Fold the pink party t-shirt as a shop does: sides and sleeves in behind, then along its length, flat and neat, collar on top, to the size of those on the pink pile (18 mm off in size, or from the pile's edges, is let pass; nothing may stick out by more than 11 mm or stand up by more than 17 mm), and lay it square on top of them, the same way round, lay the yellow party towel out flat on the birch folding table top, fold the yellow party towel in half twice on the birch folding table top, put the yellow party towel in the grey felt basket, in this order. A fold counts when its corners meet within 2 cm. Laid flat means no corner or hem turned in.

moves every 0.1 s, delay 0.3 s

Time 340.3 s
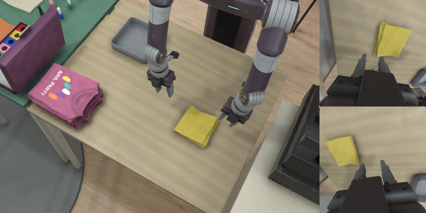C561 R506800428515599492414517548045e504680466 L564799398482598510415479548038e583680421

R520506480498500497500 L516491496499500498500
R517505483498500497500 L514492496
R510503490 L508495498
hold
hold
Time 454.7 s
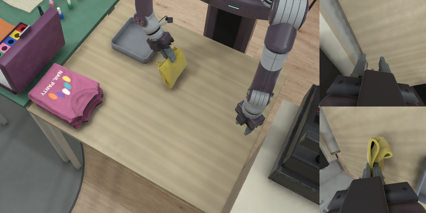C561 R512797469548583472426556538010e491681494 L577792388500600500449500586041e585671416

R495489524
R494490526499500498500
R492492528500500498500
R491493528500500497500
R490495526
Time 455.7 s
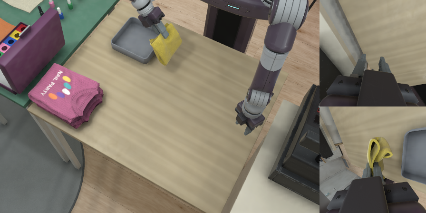C561 R505788492554578469431562537010e479673512 L577792388500600500449500586041e585671416

R485500519
R484501517
R485501516501500499500
R485501514
R486501513
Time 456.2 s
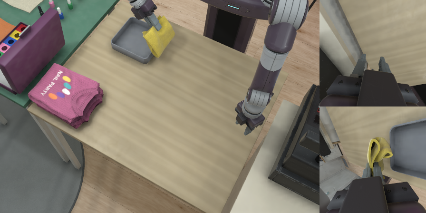C561 R497788502554578469431562538010e473673522 L577792388500600500449500586041e585671416

R488500511
R493500507
hold
hold
hold
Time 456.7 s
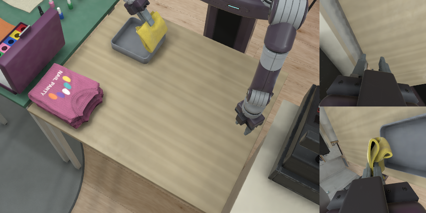C561 R490788508554578469432562538010e468674528 L576792388500600500449500586041e585671416

hold
hold
R502499500
hold
hold
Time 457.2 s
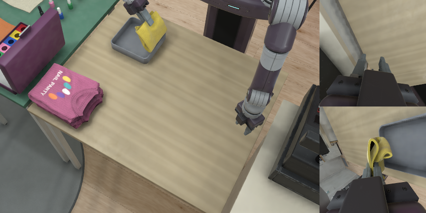C561 R489788509554578469432562538010e468674528 L577792388500600500449500586041e585671416

hold
hold
hold
hold
hold
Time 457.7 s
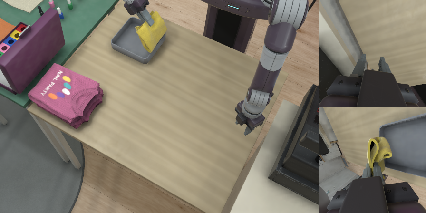C561 R490788508554578469432562538010e468674528 L577792388500600500449500586041e585671416

R500500500
R498502501
R495504502500501500500
R494506502
R494507502
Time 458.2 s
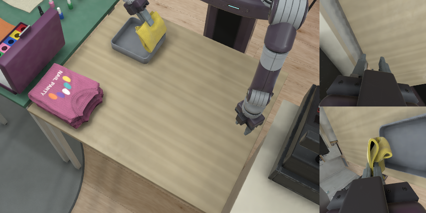C561 R489789508554578469432562538010e468674528 L577792388500600500449500586041e585671416

R495509502
R496510501
R498512501
R498513501
R497513501
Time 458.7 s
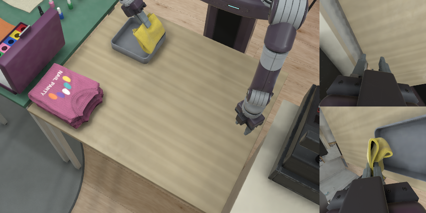C561 R486793509554578469432562539010e466678528 L576792388500600500449500586041e585671416

R496512502
R494510504
R492509506
R489509507
R488509508501500501500
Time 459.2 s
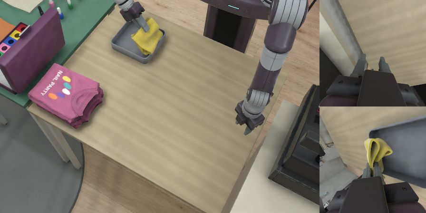C561 R484800509554578469432562539010e463685528 L576792388500600500449500586041e585671416

R489509508
R490510507
R491511506
R491511506
R492511506501500501500
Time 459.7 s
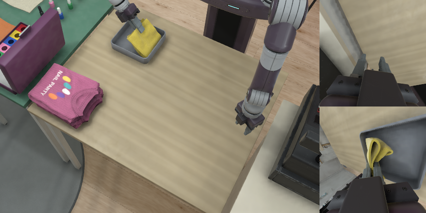C561 R478805513553579470431561539010e461690531 L576792388500600500449500586041e585671416

R493511505
R493511504501500502500
R494511504
R495511504501501502500
R496511504501501502500
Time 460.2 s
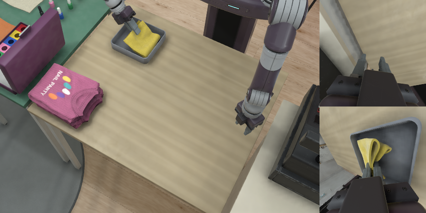C561 R474811515553580470431560539010e458696533 L576792388500600500449500586041e585671416

R496510503501500503500
R497509503502500503500
R497509502
R498508502501500502500
R499504502501500502500
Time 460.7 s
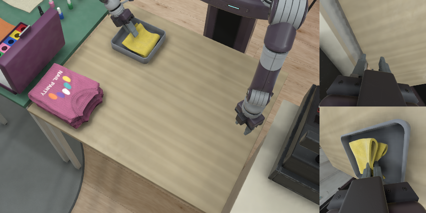C561 R471817517550582472428557540010e458701534 L576792388500600500449500586041e585671416

R500501501
hold
hold
hold
R501500502
R501501503
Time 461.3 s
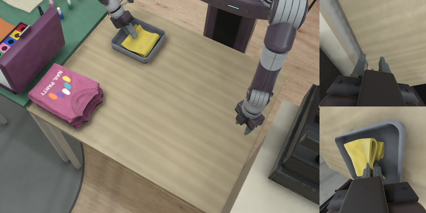C561 R470820518548584473427555541010e457704534 L576792388500600500449500586041e585671416

R502502503
R502502502
R501502502
R501502501
R501502501
R501502500
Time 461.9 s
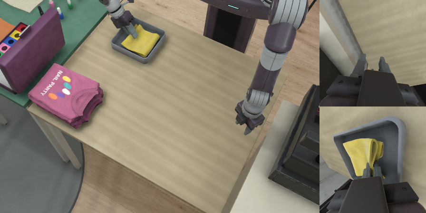C561 R470821518548584473427555541010e458704534 L576792388500600500449500586041e585671416

R501499500
hold
hold
hold
hold
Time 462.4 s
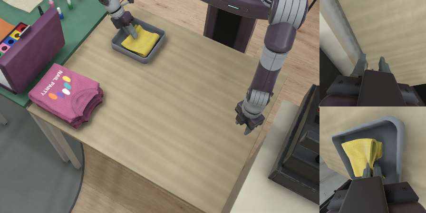C561 R470822518548584473427555541010e457705534 L576792388500600500449500586041e585671416

hold
R501500501503500505500
R501501501506500510514
R500501501507500512508
R499501501507500512516
R498501502507501513500
R496501503507501513508
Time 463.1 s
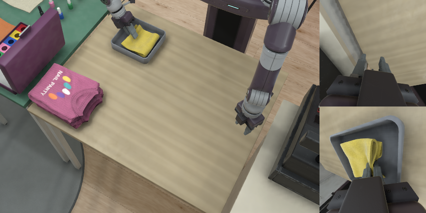C561 R470822519542587476424549543010e459702533 L576792388500600500449500586041e585671416

R496500504507500512500
R496499504507500511508
R495499503506500511500
R495499503506500510507
R494499504505500509500
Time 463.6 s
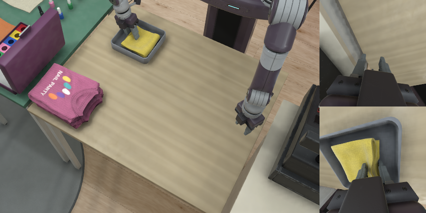C561 R469822520522597487416525548035e464697528 L576792388500600500449500586041e585671416

R495499504504500507500
R495499503503500505500
R497499503502500503500
R498500502
R499500501
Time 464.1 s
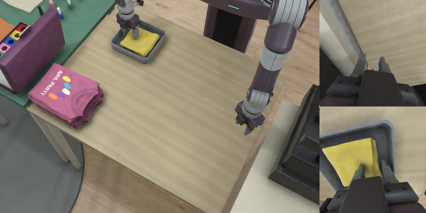C561 R466822521505600497413506549050e471695525 L577792388500600500449500586041e585671416

hold
hold
R500498501
R500495501
R500491501
